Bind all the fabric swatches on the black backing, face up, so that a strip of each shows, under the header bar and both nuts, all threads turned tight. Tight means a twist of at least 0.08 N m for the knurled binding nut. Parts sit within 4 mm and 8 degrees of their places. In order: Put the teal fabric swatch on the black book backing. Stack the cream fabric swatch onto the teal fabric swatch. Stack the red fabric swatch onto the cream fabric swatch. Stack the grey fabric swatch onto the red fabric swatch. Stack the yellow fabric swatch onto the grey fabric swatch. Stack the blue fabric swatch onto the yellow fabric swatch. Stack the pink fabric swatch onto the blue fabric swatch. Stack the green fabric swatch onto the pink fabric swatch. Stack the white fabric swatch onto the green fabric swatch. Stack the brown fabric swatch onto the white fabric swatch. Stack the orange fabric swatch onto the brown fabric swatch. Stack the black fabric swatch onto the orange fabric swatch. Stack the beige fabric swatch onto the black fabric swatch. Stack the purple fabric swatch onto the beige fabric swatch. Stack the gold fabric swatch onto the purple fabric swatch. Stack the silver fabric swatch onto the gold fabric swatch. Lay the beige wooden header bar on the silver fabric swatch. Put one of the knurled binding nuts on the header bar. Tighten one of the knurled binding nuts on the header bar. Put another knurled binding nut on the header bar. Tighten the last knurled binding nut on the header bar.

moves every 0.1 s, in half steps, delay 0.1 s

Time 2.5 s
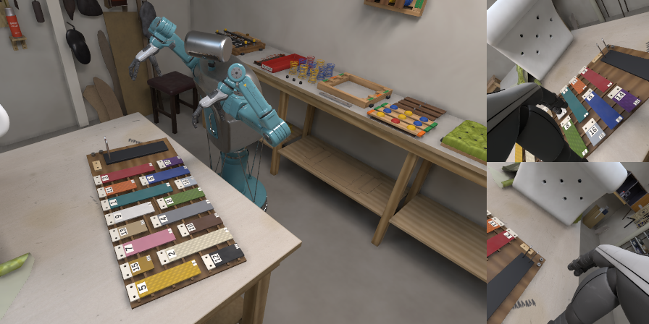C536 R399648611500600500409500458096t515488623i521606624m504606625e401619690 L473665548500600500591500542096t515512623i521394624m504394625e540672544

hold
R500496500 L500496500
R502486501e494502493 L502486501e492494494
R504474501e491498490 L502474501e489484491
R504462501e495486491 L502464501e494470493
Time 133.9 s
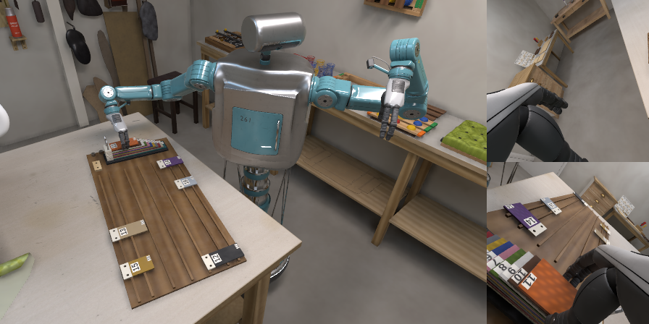C536 R375713573500600500549499413052t515510624i521577625m504577626e423669622 L609620475500600500523500597096t515512623i521394624m504394625e655625526

hold
Rt501514499i499491499m500494499
R500502500t501500500i500499500m500499500
Rt500499500i500501500m500501500
Rt500499500i500502500m500502500
Rt500499500i500502500m500503500
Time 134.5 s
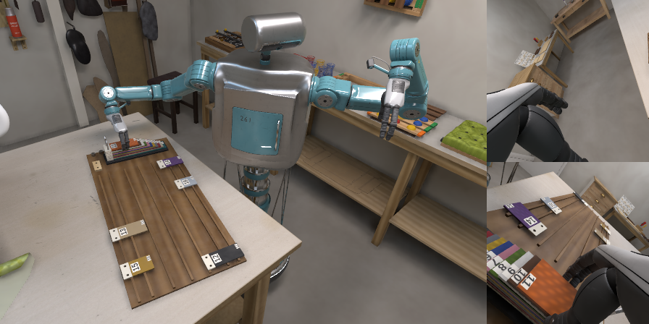C536 R375713573500600500549499413056t515507624i521578626m504578626e423669621 L609620475500600500523500597096t515512623i521394624m504394625e655625526

Rt500498500i500503500m500503500
Rt500493500i500510500m500510500
Rt500496500i500509500
Rt500499500
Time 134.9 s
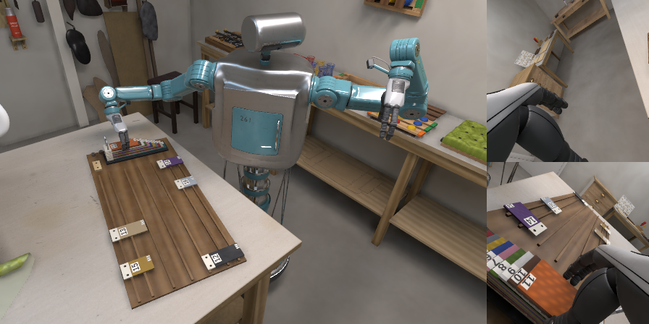C536 R375713573500600500549499413071t515502624i521588626m504588626e423669621 L609620475500600500523500597096t515512623i521394624m504394625e655625526

Rt500502500
Rm500500499
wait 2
R500498500
R501486498
R505470495
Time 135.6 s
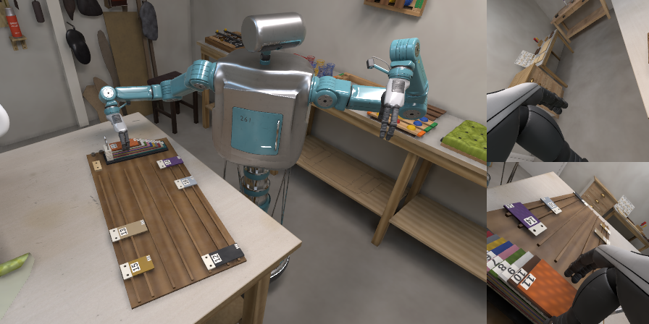C536 R375711573500600500549500413069t515504624i521589626m504589625e423669622 L609620475500600500523500597096t515512623i521394624m504394625e655625526

R520468476
R542478444
R561490422
R569496414
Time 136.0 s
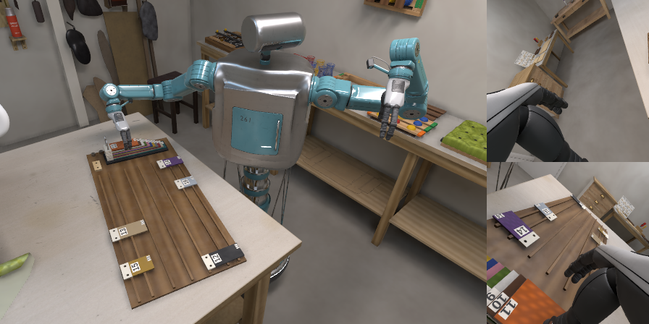C536 R383707563500600500549500413069t515504624i521589626m504589625e424670622 L609620475500600500523500597096t515512623i521394624m504394625e655625526

R571500411
R570504410
R570506410
R571506411
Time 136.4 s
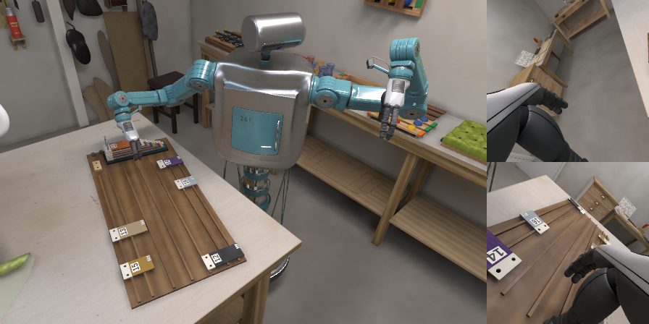C536 R398708544500600500549500413069t515504624i521589626m504589625e425675618 L609620475500600500523500597096t515512623i521394624m504394625e655625526

R571506411
R571508411
R570508410
R570508410
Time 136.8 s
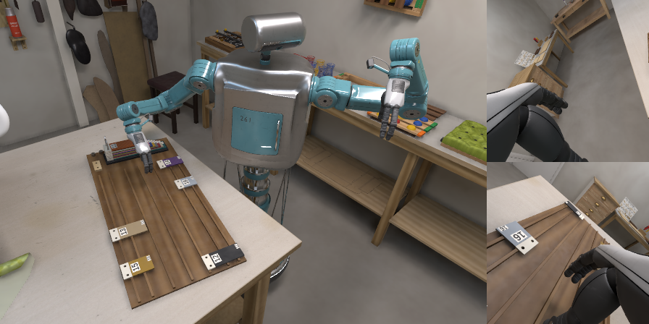C536 R414709526500600500549500413069t515504624i521589626m504589625e421678610 L609620475500600500523500597096t515512623i521394624m504394625e655625526

R568508410
R569510412500502500500
R571508411
R570508410
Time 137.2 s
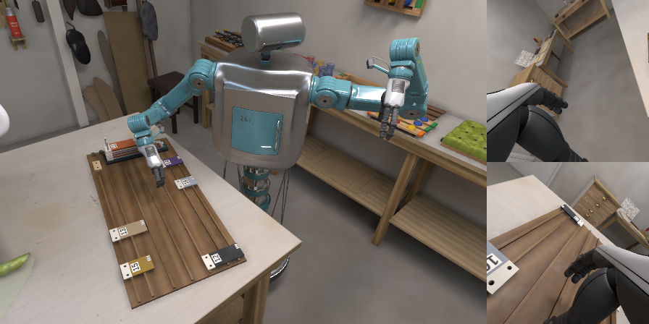C536 R429711507500600501549501413069t515504624i521589626m504589625e416682595 L609620475500600500523500597096t515512623i521394624m504394625e655625526

R568508410e511534406
R568508410e524538402
R570508410
R570508410
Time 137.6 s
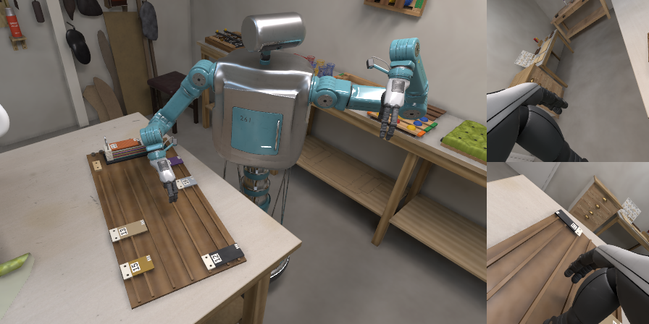C536 R444713488500600501549501413069t515504624i521589626m504589625e420689574 L609620475500600500523500597096t515512623i521394624m504394625e655625526

R571508411
R571508411
R571508411
R569508412
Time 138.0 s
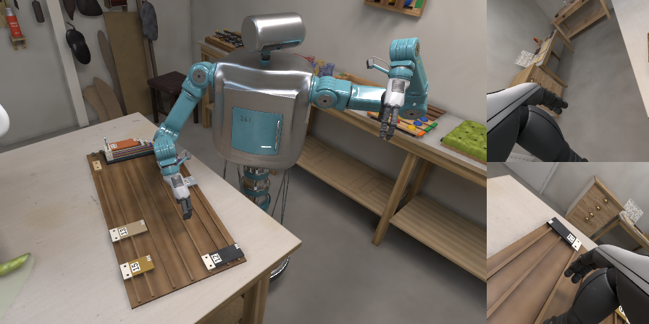C536 R459714469500600501549501413069t515504624i521589626m504589625e430692553 L609620475500600500523500597096t515512623i521394624m504394625e655625526

R569508412498502501500
R571508411
R571508411
R571508411e533464420
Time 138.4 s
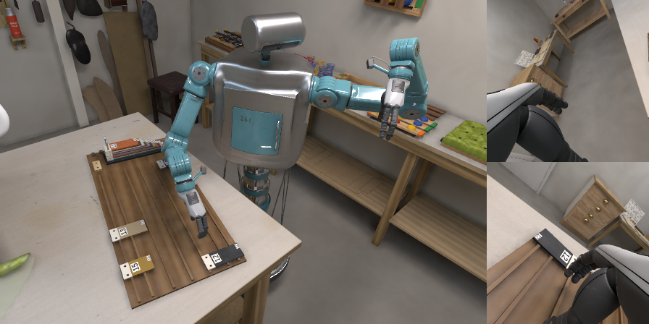C536 R474716451500600501548501412069t515504624i521589626m504589625e442689536 L609620475500600500523500597096t515512623i521394624m504394625e655625526

R569510414e517448420
R562514418e525446426
R548518434
R530526460
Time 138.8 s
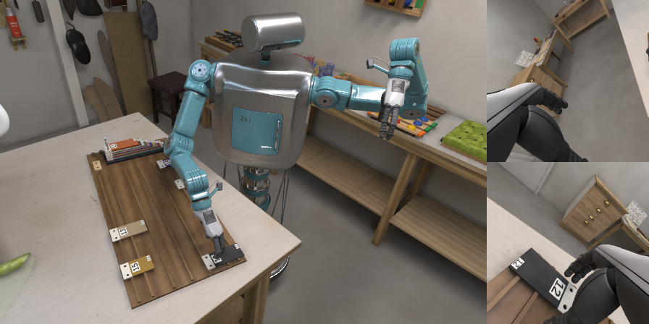C536 R487719434499600501548501412069t515504624i521589626m504589625e448679520 L609620475500600500523500597096t515512623i521394624m504394625e655625526

R514524482
R505514495
R499504498
hold
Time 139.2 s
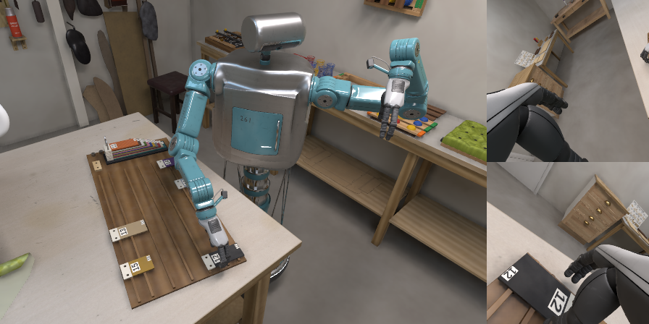C536 R490722432500600500548500412069t515504624i521589626m504589625e451678519 L609620475500600500523500597096t515512623i521394624m504394625e655625526

hold
R499510502t500505500i500496500m500495500
R501520502
R501524502t500505500i500496500m500495500
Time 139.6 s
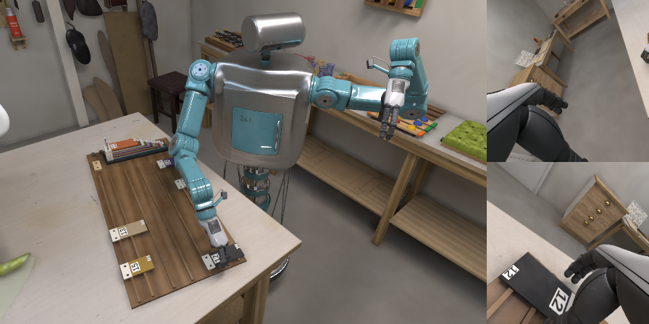C536 R489724432500600500548500412063t515508624i521586626m504585625e451679519 L609620475500600500523500597096t515512623i521394624m504394625e655625526

R500520500t500504500i500496500m500495500
R500512500t500504500i500496500m500495500
Rt500504500i500496500m500495500
Rt500499500i500495500m500501500
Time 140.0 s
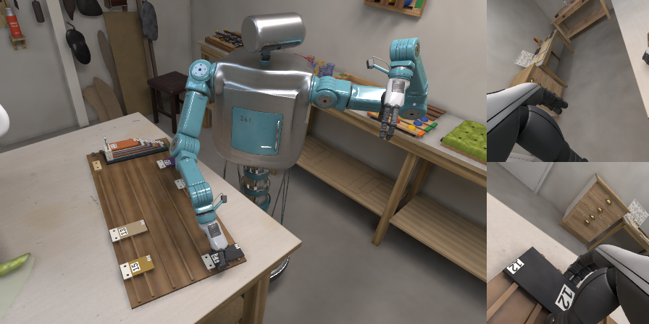C536 R489727432500600500548500412055t515510624i521581626m504581625e452679519 L609620475500600500523500597096t515512623i521394624m504394625e655625526

Rt500499500i500500499m501500500
Rt501510499i500495499m501497499
Rt501522498i500489499m500493499
Rt502528495i499484498m500491498
Ri499483498
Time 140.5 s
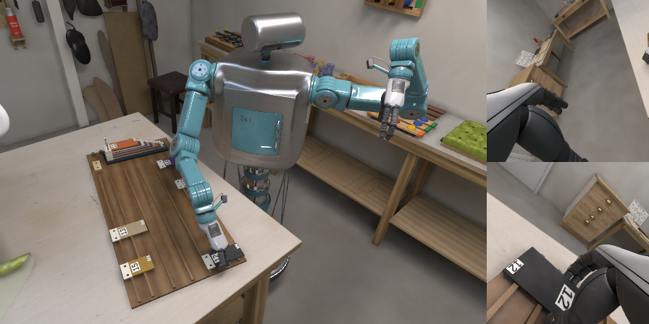C536 R489727432500600500548500412053t515513624i521580625m504581625e452679519 L609620475500600500523500597096t515512623i521394624m504394625e655625526

Rt502527495i499482497m500488498
Ri500481497
R500496500
R500480500
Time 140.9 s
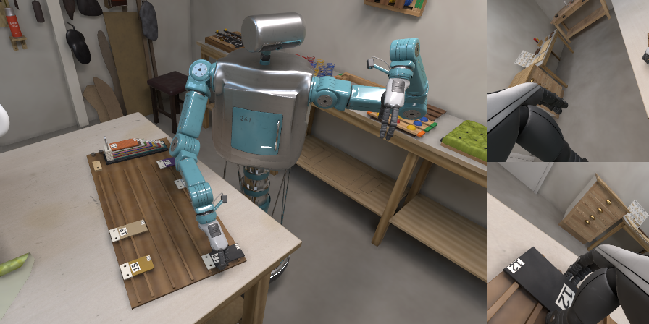C536 R489727432500600500548500412052t516513624i521580625m504580625e452679519 L609620475500600500523500597096t515512623i521394624m504394625e655625526

R495462504
R476454525
R454456550
R439468571
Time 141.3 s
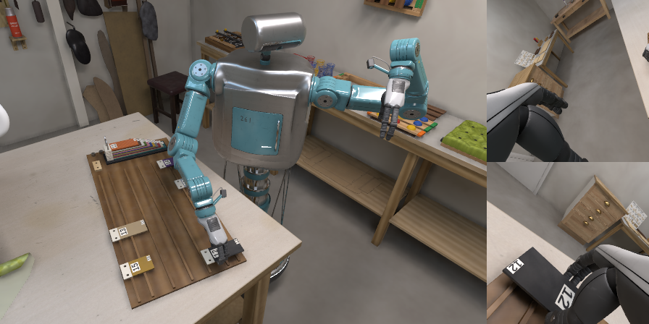C536 R485718437500600500548500412052t516513624i521580625m504580625e445681523 L609620475500600500523500597096t515512623i521394624m504394625e655625526

R431478580
R428482583
R428482583
R428484583
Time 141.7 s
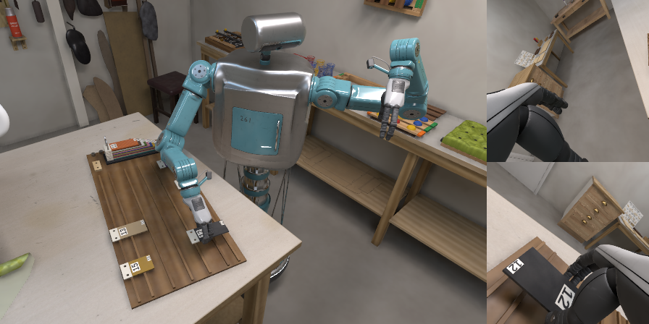C536 R472713452500600499548499412052t516513624i521580625m504580625e430685538 L609620475500600500523500597096t515512623i521394624m504394625e655625526

R428484583
R428484583t500527495m501489498
R428484583
R428484583
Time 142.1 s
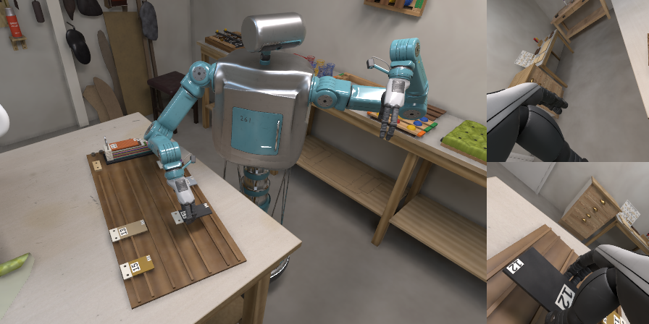C536 R456710469500600499548500412052t515513624i521580625m504580625e416683555 L609620475500600500523500597096t515512623i521394624m504394625e655625526

R427482581
R427482581
R428484583
R430484582
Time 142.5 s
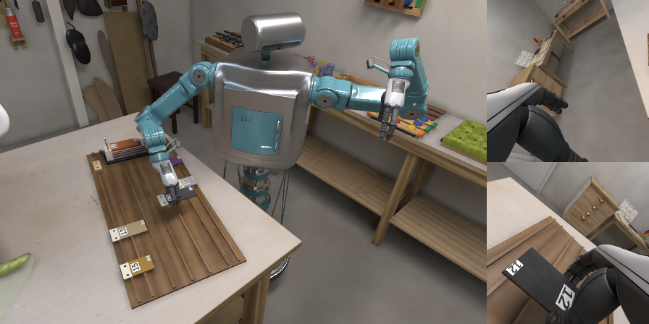C536 R441706486500600499548500412052t514513624i521580625m505580625e404673575 L609620475500600500523500597096t515512623i521394624m504394625e655625526

R429482580e468430599
R429482580t503527494i499483497e485440596
R431482580e507466591
R429482580
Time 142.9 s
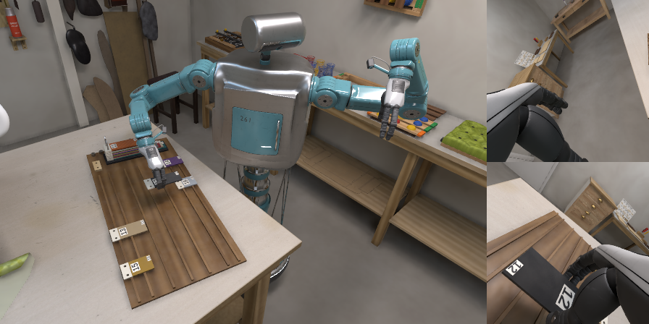C536 R426702503500600499548499412052t514513624i521580625m505580625e401661596 L609620475500600500523500597096t515512623i521394624m504394625e655625526

R428484583
R426486583
R426484583
R426484583
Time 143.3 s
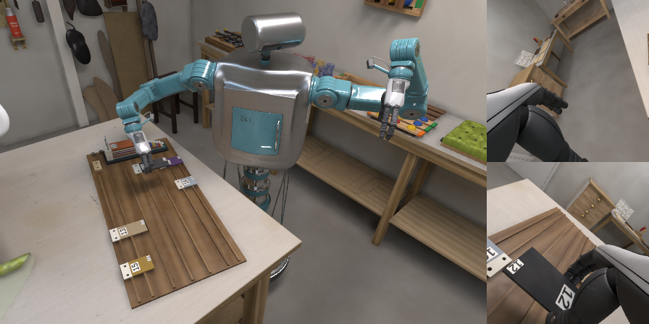C536 R410698520500600499548499412052t515513624i521580625m505580625e409663610 L609620475500600500523500597096t515512623i521394624m504394625e655625526

R428486585
R428486585
R428486583
R428486583
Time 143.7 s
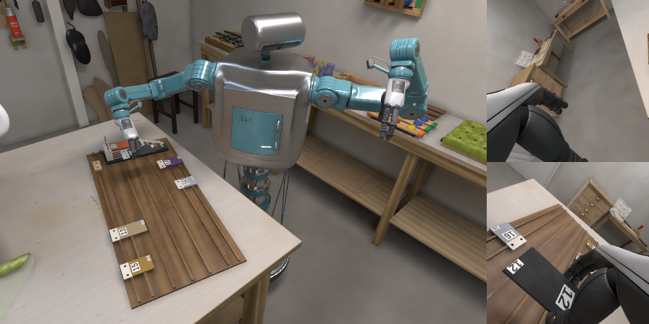C536 R393694539500600499548499412052t515513624i521580625m505580625e414664617 L609620475500600500523500597096t515512623i521394624m504394625e655625526

R428486585
R426488585
R428494585
R432500582
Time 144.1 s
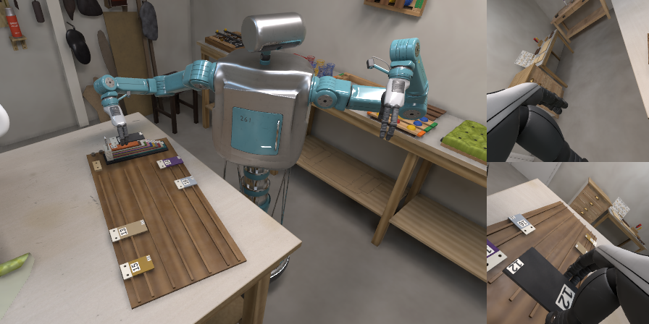C536 R379691554500600499548499412052t515513624i521580625m505580625e415661619 L609620475500600500523500597096t515512623i521394624m504394625e655625526

R436506574
R452512557
R470514540
R487512520
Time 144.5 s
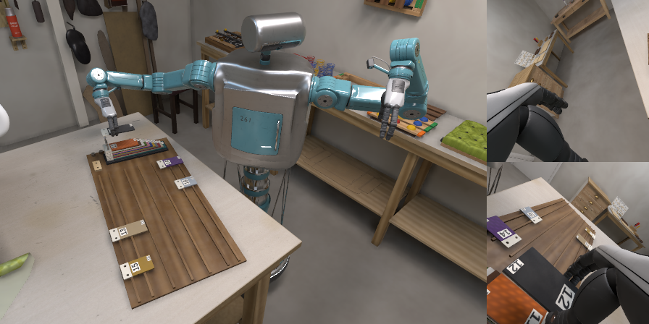C536 R368692567500600499548499412052t515513624i521580625m505580625e413659619 L609620475500600500523500597096t515512623i521394624m504394625e655625526

R496506507
hold
hold
R500516500
